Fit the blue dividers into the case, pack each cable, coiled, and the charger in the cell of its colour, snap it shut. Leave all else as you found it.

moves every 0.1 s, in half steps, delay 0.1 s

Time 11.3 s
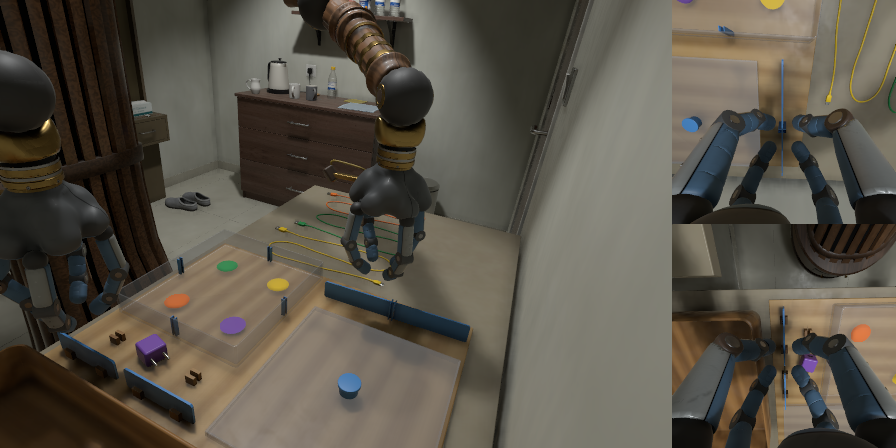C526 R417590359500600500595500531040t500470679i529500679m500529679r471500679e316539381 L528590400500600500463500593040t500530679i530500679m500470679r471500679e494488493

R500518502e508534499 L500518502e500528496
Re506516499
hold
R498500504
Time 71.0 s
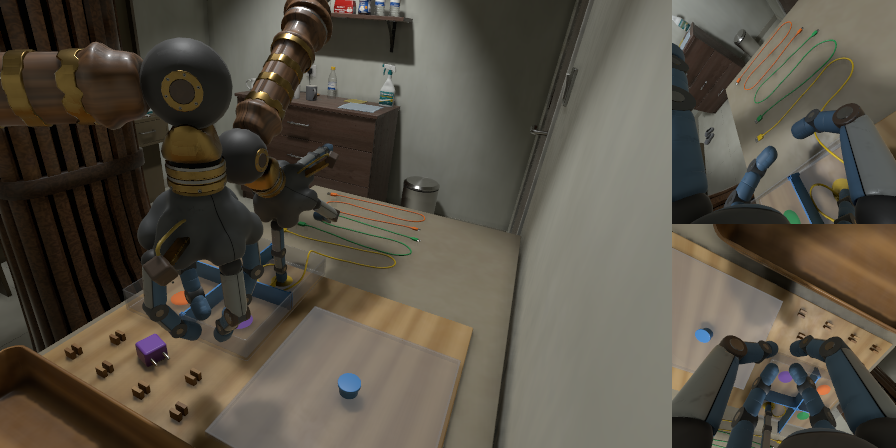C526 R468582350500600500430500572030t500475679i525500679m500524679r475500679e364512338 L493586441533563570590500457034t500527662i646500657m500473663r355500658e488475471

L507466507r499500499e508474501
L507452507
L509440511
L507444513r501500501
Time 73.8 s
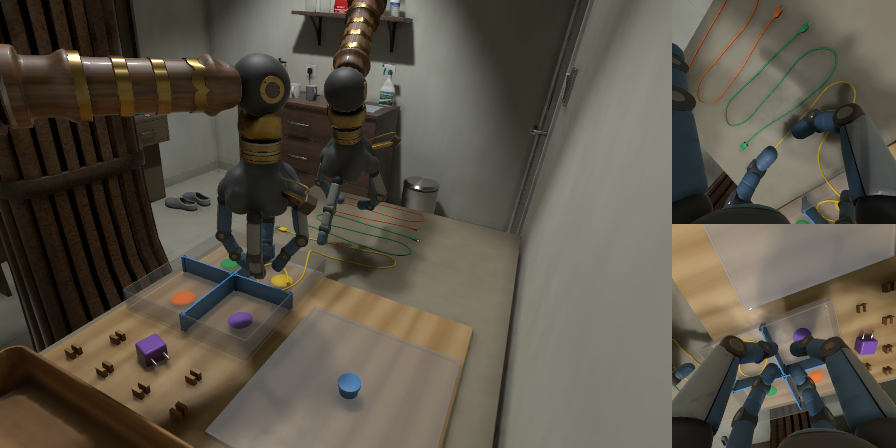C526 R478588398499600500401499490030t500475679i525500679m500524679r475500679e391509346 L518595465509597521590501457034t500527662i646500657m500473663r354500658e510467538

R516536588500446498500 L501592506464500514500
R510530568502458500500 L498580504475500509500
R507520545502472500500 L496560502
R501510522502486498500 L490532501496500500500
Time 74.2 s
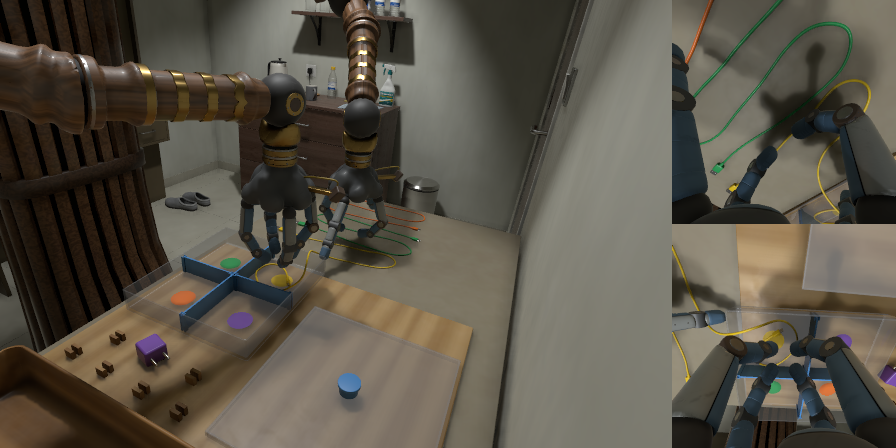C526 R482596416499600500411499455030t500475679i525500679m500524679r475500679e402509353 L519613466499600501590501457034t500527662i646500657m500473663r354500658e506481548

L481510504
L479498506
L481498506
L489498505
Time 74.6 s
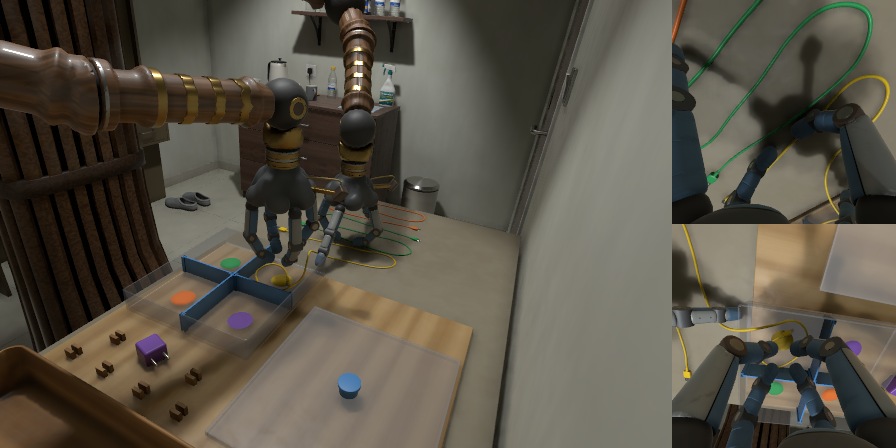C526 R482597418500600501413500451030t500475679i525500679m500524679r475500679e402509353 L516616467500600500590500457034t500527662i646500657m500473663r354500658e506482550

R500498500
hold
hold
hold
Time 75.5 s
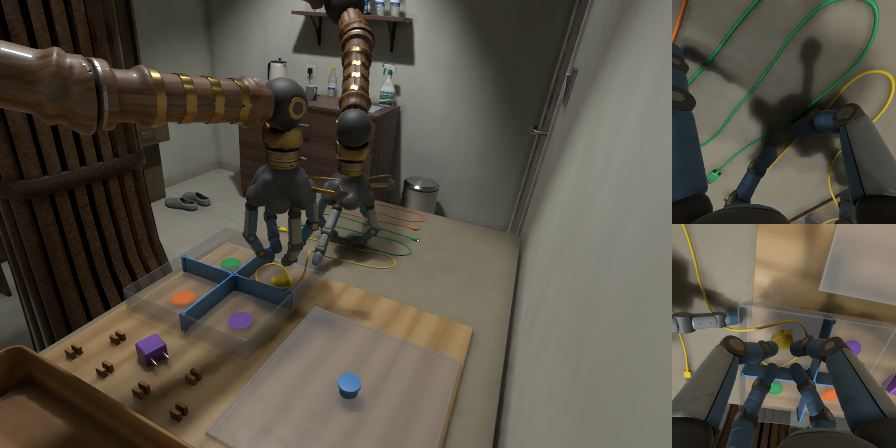C526 R482597417500600501413500451030t500475679i525500679m500524679r475500679e402509353 L515616467500600500590500457034t500527662i646500657m500473663r354500658e505482550

hold
R506518515500494500500
R515534528500488500500
R512532521500488500500 L498498500
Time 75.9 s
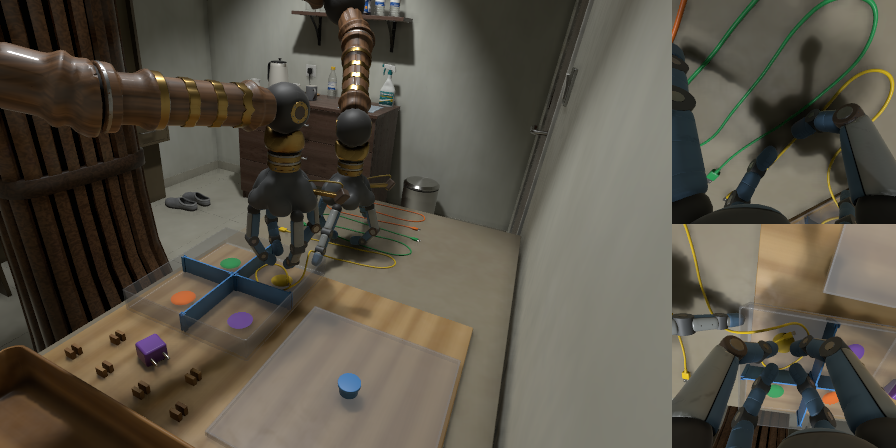C526 R484601420499600501415500448030t500475679i525500679m500524679r475500679e405510356 L515616467500600500590500457034t500527662i646500657m500473663r354500658e505482550

R501524506500488500500
R496528500500492498500
R496534500t500498500i502500500m500503500r497500500e511496505
R496530500t500497500i503500500e513494506
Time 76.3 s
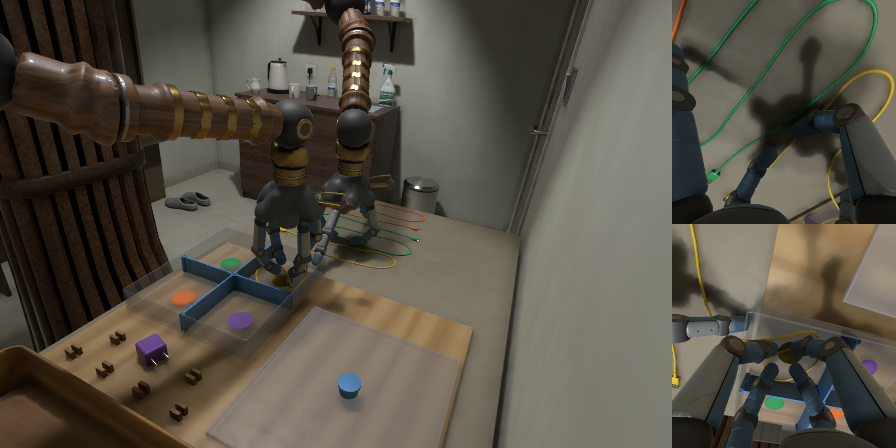C526 R485608421499600501418500443030t500475679i525500679m500525679r475500679e406510357 L515616467500600500590500457034t500527662i646500657m500473663r354500658e506482550

R498524500m500503500
R498514500
R498506500500508500500
R496506498500544500500m500502500r499500500
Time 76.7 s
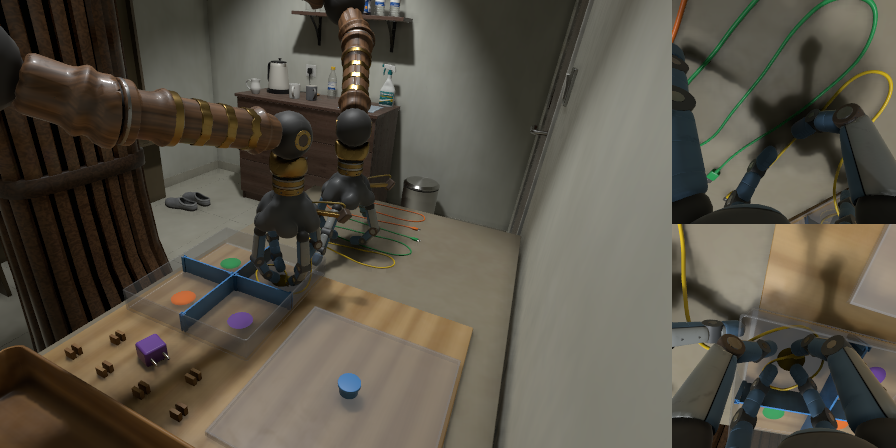C526 R485610421500600501417500445033t500473678i527500678m500526678r473500679e406511358 L515616467500600500590500457034t500527662i646500657m500473663r354500658e506482550

R495506495500582500500t500498501
R493506493500600500500i502501501
R491506493500606502500m499502501
R489506493500606502500r499500501
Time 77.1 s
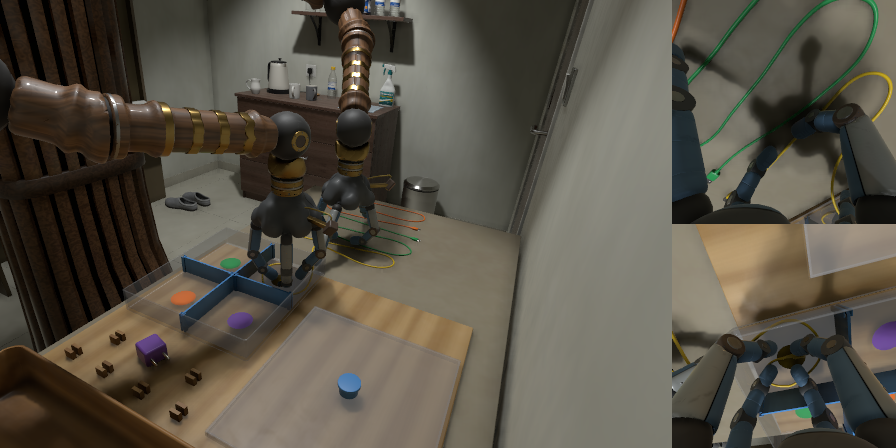C526 R484610420500600501400500510034t500473678i526499678m500527678r474501678e399520362 L515616467500600500590500457034t500527662i646500657m500473663r354500658e506482550

R491506493498606502500t500497501m499502501
R493506495498606502500i503501501r497498501
R493506495500606502500i503502502
R491506493500606502500m500502501
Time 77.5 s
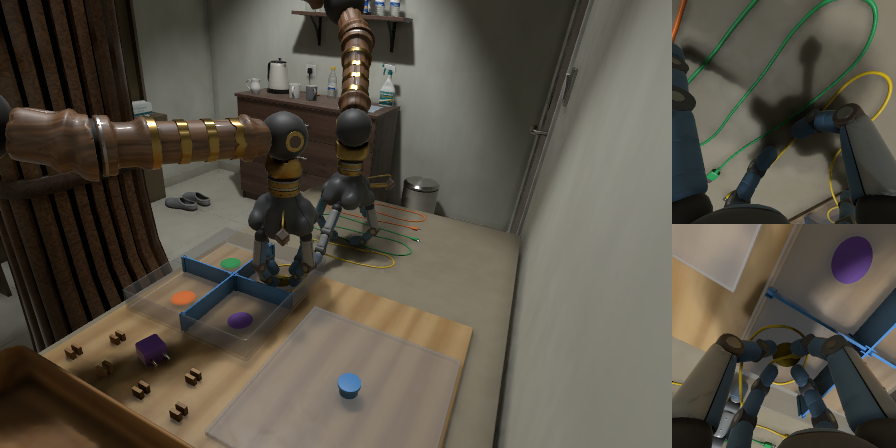C526 R483610419501600501437500578036t500472678i527499678m500528679r472500679e391531369 L515616467500600500590500457034t500527662i646500657m500473663r354500658e505482550

R491506493498604500500r498499501
R492506497498604500500i503502502m500501501
R494506499500606500500t500498501i504502502
R496508500500606500500
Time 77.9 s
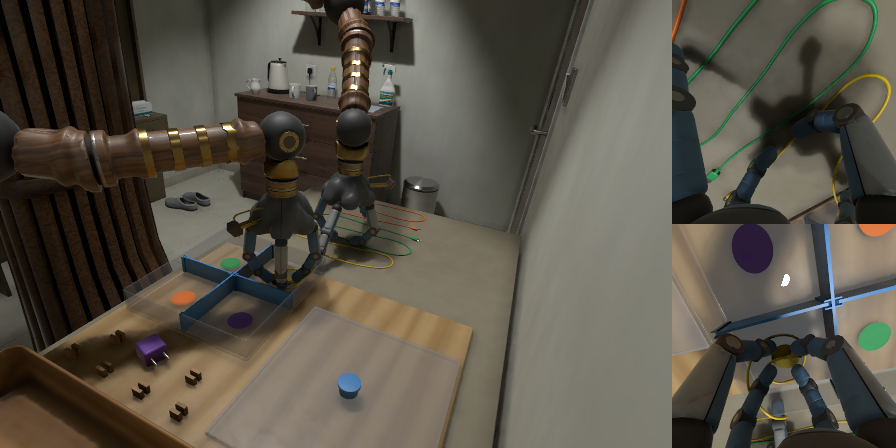C526 R483610418501600500510500599037t500472679i527500679m501528679r472501679e384541381 L515616467500600500590500457034t500527662i646500657m500473663r354500658e506482549

R496508500500606502500e490526551
R498508500500606502500t500499501m498501501r497497501e492522547
R498508498500606500500r496497501e492520547
R498508498500606500500i504502501
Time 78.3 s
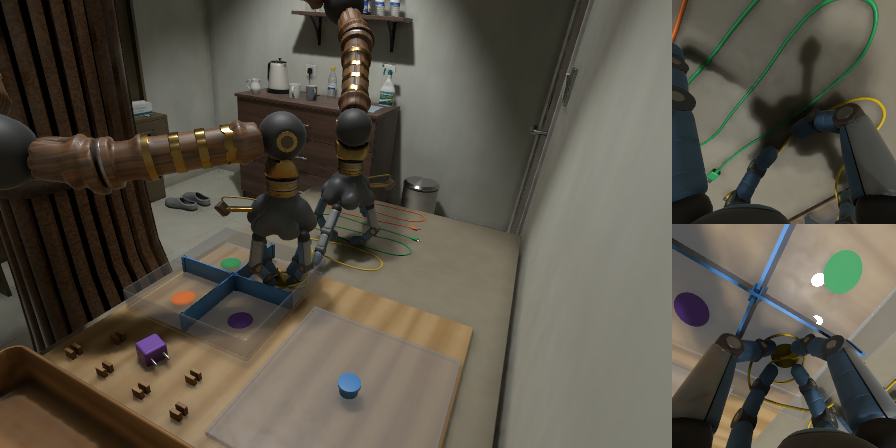C526 R483610418500600500577500563036t500472679i527500679m500527679r473500679e381546392 L515616467500600500590500457034t500527662i646500657m500473663r354500657e505482549

R496508500498606500500
R496508502498606500500
R496508500500606500500
R496508498500606500500m498503501e499508526
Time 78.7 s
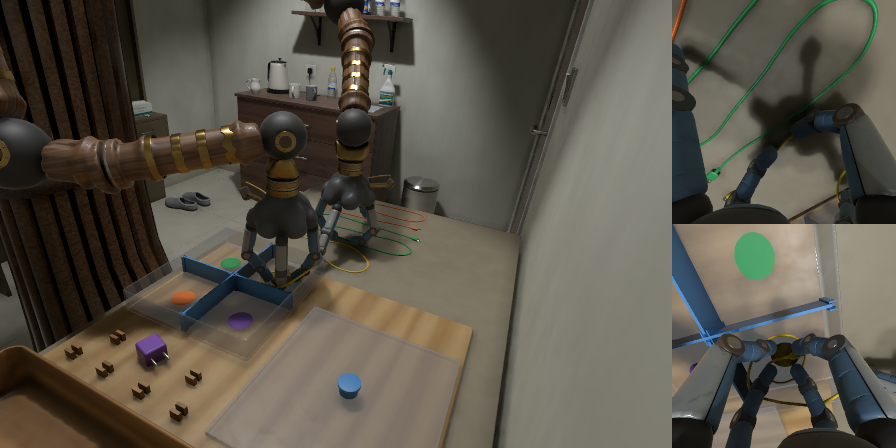C526 R483610418500600500600500490034t500472679i529500679m500526679r472500679e380549401 L515616467500600499590500457034t500527662i646500657m500473663r354500657e505482549

R496508498498606500500e499506522
R496506496498604500500e501504522
R498508496500602500500m498505501r498499501
R498508498500602500500i502502502
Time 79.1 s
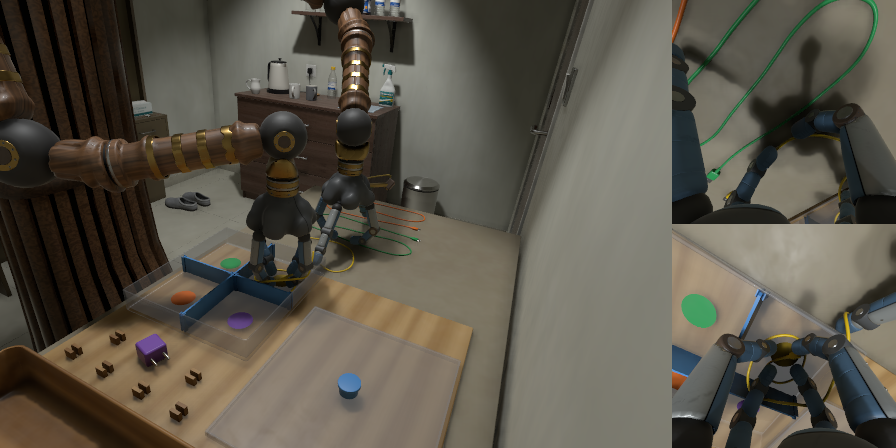C526 R483610418499600500565500424034t500472679i528500679m500526678r472500679e380550406 L515616467500600499590500457034t500527662i646500657m500473663r354500657e505482549

R496506498498602500500
R496508498498600500500m499504502r498499501
R496508498500600500500m499504502 Lr501500501
R496508498500602500500e501502508
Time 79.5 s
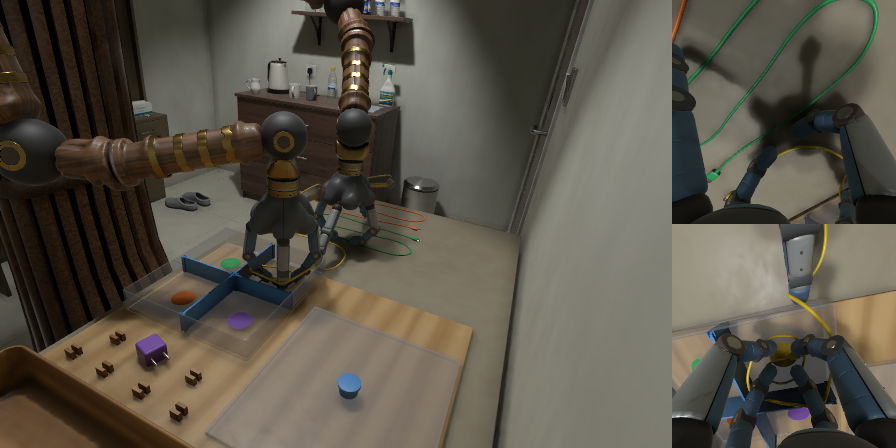C526 R483610418500600500496500400036t500472679i527500679m500528679r472500679e379551410 L515616467500600499590500457034t500527662i646500657m500473663r353500657e505482549

R494508497498602500500t500498501e501500506
R495508495500602502500i505504502e503500508
R496508496500602502500
R496508498500600500500i506503502 Lr501500501
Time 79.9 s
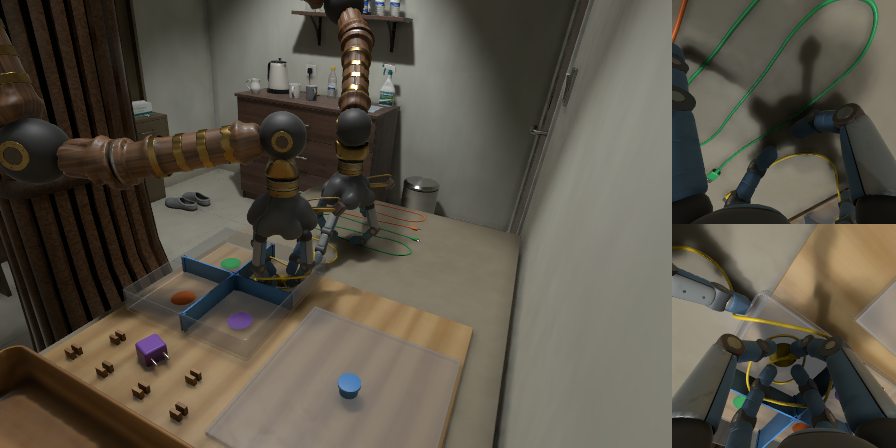C526 R483610418500600500429500430036t500472679i526500679m500528679r472500679e379552413 L515616467500600499590500457034t500527662i646500657m500473663r354500657e505482549

R496508498500600500500r499499501
R494508497500568502500t500501500i501500500m499500500r501500500
R494508499500500502500t500510496i486500494m500486494r514500494
R494506499500448500500t500520489i471500484m500472484r528500484
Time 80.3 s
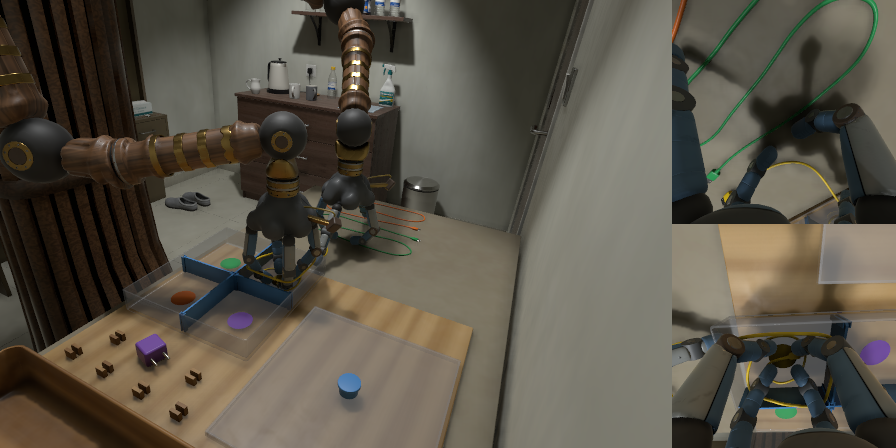C526 R483610418500600500407500464031t500475678i525501678m499526678r475500678e379552414 L515616467500600500590500457034t500527662i646500657m500473663r354500658e506482549

R496500500502430500500t500525485i463499476m501464476r536500476
R498486498502436500500t500514492i479500486m501479487r520500487 Lr499500499
R498468498500454500500t500503499i489502494m502491496r506501497
R496456500500470500500t500498502i497502499m502499501r499502502e514494484
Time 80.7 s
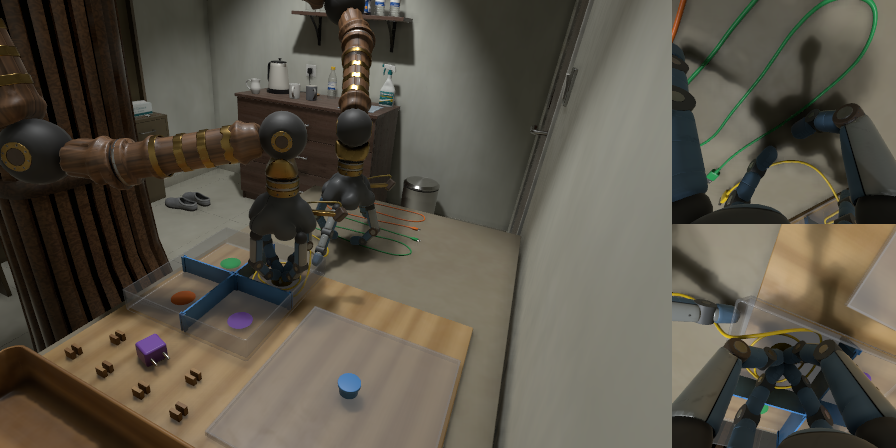C526 R483608418500600501432500427005t500487672i512498672m498512671r490498670e379552413 L515616467500600500590500457034t500527662i646500657m500473663r354500658e506482549

R496450498500478500500t500495504i501502502m502503503r494502504e516492482
R498452498500482500500t500494504i503502502m502505504r492502505
R498462500500482500500t500491505i513502506m503513507r487501507
R498474500500486502500i514502505m503513506
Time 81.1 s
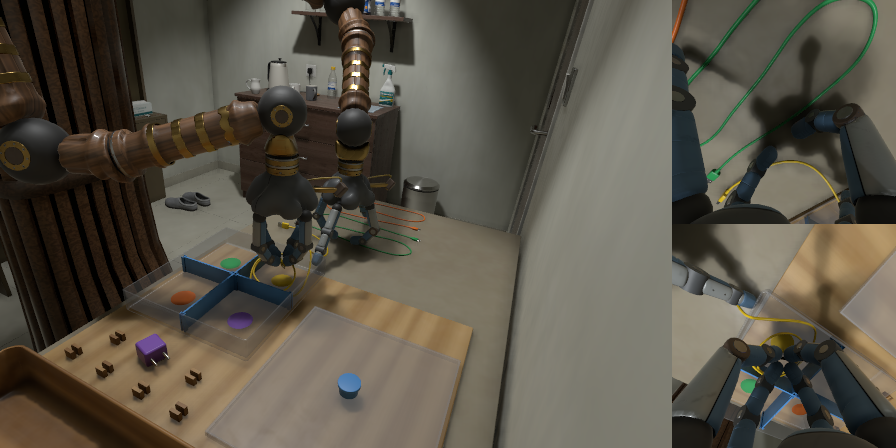C526 R482598418500600500445500417018t500480677i517499676m499518676r482500676e380551411 L515616467500600500590500457034t500527662i646500657m500473663r354500657e505482549

Rt500495502i510501504m501509504
R498496500500498500500i502500501m500502500
Rm499498499
Ri498500499
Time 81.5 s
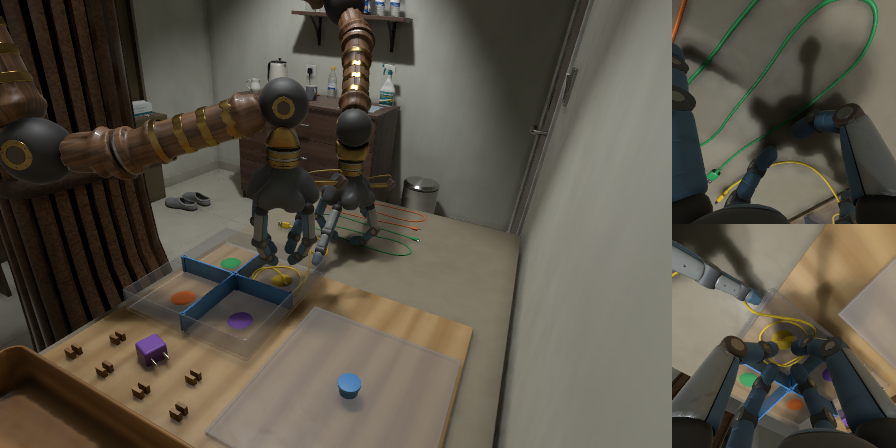C526 R482597418499600500447500415031t500476679i526500680m500526680r476500679e381551410 L515616467500600500590500457034t500527662i646500657m500473663r354500657e505482549

hold
hold
hold
hold
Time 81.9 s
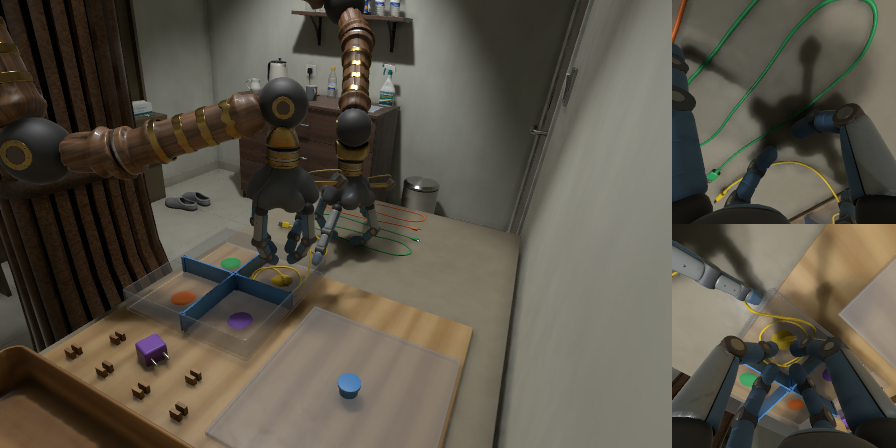C526 R482597418499600500447500415029t500476679i524500679m500524679r476500679e381551410 L515616467500600500590500457034t500527662i646500657m500473663r354500657e505482549

hold
hold
hold
hold
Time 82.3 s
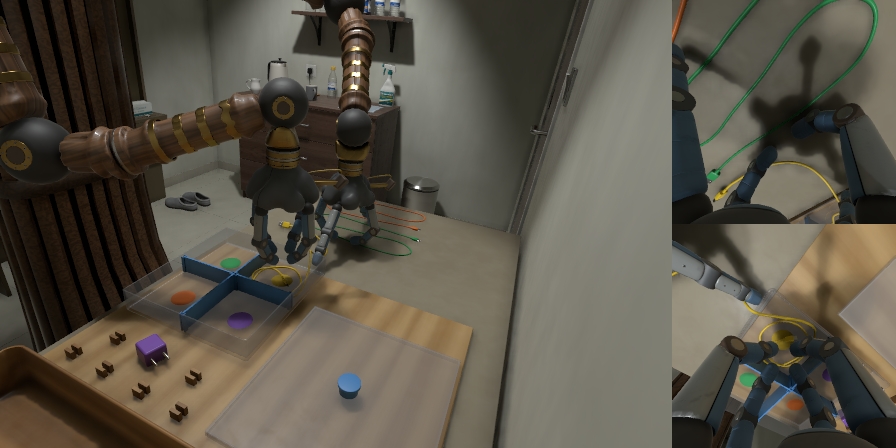C526 R482597418499600500447500415029t500476679i524500679m500524679r476500679e381551410 L515616467500600500590500457034t500527662i646500657m500473663r354500657e505482549

hold
hold
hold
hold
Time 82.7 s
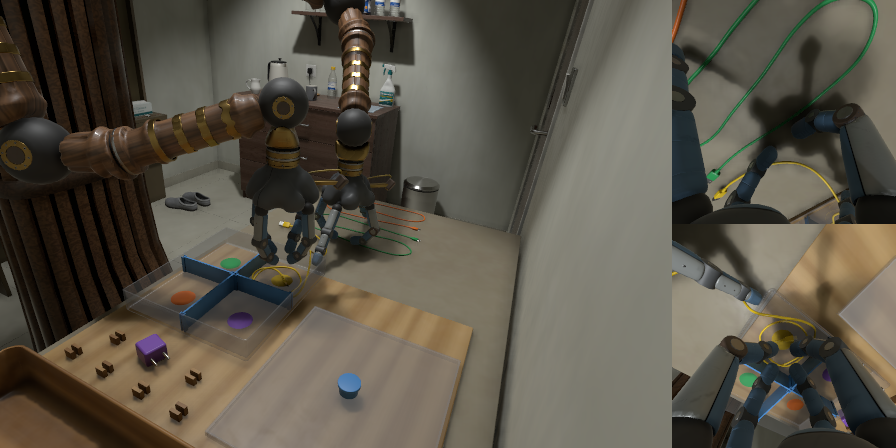C526 R482597418500600500447500415029t500476679i524500679m500524679r476500679e381551410 L515616467500600500590500457034t500527662i646500657m500473663r354500657e505482549

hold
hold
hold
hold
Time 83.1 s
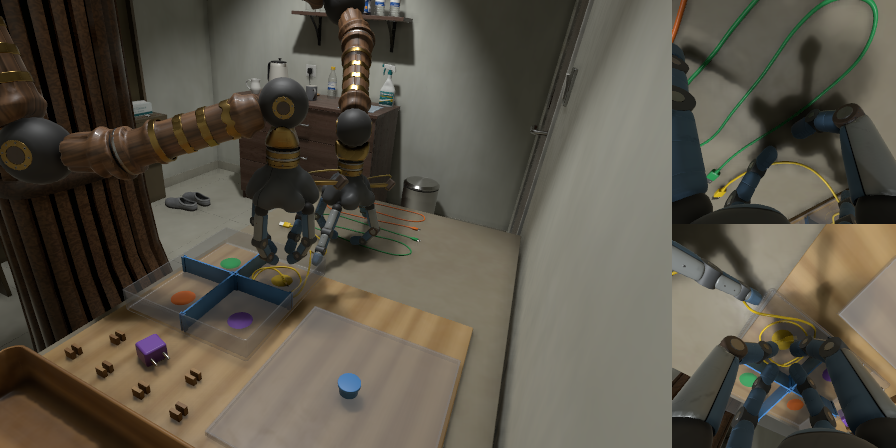C526 R482597418500600500447500415029t500476679i524500679m500524679r476500679e381551410 L515616467500600500590500457034t500527662i646500657m500473663r354500657e505482549

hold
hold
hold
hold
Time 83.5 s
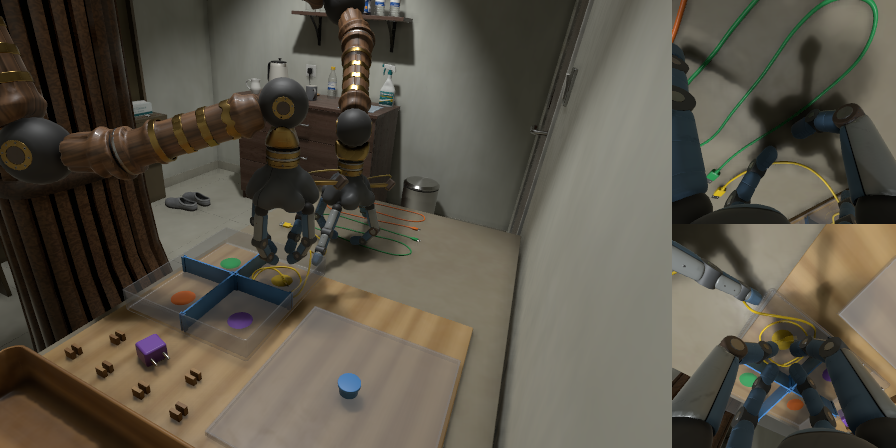C526 R482597418499600500447500415029t500476679i524500679m500524679r476500679e381551410 L515616467500600500590500457034t500527662i646500657m500473663r354500657e505482549

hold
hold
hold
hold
